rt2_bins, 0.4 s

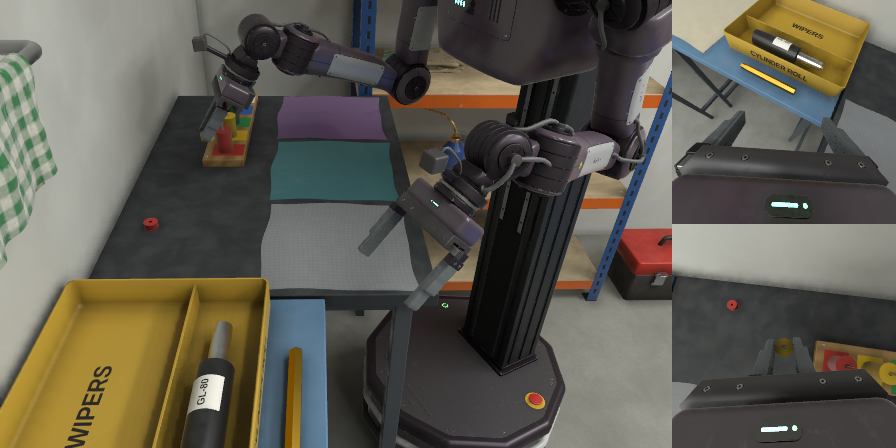R 533 -274 920, 54 -11 -84, -21 -98 -1, 25. L 442 262 933, 71 0 -71, 0 -100 0, 110. Base. Camera 773 734 1422, -38 -72 -58, -89 46 1

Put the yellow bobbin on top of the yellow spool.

0 101 69 134 127 129 106 202 128 128 128 128 128 128 0 128 128 128
